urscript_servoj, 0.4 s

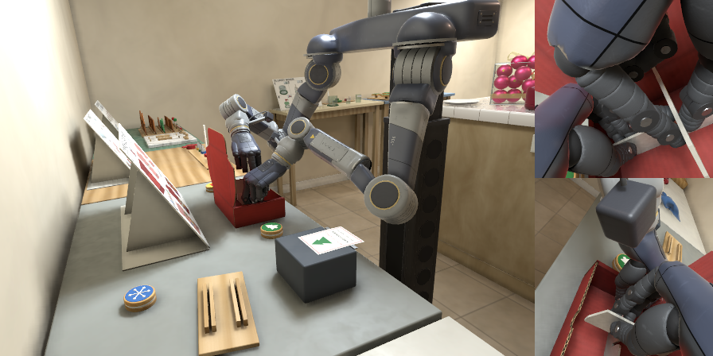R joints 47 36 -60 107 72 -92 -45, 394 -80 91, -1 12 -99, 11 99 11, 0, tips 15 40 124, 24 51 126, 6 53 125, -10 43 56, -22 42 51. L joints 22 33 -86 110 -8 -91 75, 425 -16 38, 14 -13 -98, -99 -9 -13, 0, tips 15 -41 124, 23 -52 125, 6 -53 125, -10 -43 56, -22 -42 51. Torso joints 567. Base. Camera 715 831 397, -35 -89 -30, -92 38 -6
servoj([0.8267, 0.6265, -1.0545, 1.8591, 1.2484, -1.6134, -0.7788]) # right
rq_move(255) # right
set_thumb([0.015, 0.040, 0.124]) # right
set_index([0.024, 0.051, 0.126]) # right
set_middle([0.006, 0.053, 0.125]) # right
set_ring([-0.010, 0.043, 0.056]) # right
set_little([-0.022, 0.042, 0.051]) # right
servoj([0.3819, 0.5705, -1.4987, 1.9115, -0.1368, -1.5853, 1.3165]) # left
rq_move(255) # left
set_thumb([0.015, -0.041, 0.124]) # left
set_index([0.023, -0.052, 0.125]) # left
set_middle([0.006, -0.053, 0.125]) # left
set_ring([-0.010, -0.043, 0.056]) # left
set_little([-0.022, -0.042, 0.051]) # left
set_torso([0.567])
set_base([0.000, 0.000, 0.0000])

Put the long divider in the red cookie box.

servoj([0.8306, 0.6080, -1.0719, 1.8249, 1.2371, -1.6084, -0.8329]) # right
set_thumb([0.023, 0.073, 0.107]) # right
set_index([0.018, 0.030, 0.115]) # right
set_middle([0.005, 0.038, 0.115]) # right
set_ring([-0.011, 0.042, 0.056]) # right
servoj([0.3819, 0.5697, -1.4996, 1.9094, -0.1373, -1.5853, 1.3173]) # left
set_thumb([0.021, -0.074, 0.106]) # left
set_index([0.018, -0.033, 0.115]) # left
set_middle([0.005, -0.037, 0.116]) # left
set_ring([-0.011, -0.043, 0.056]) # left
set_base([0.000, 0.000, -0.0003])
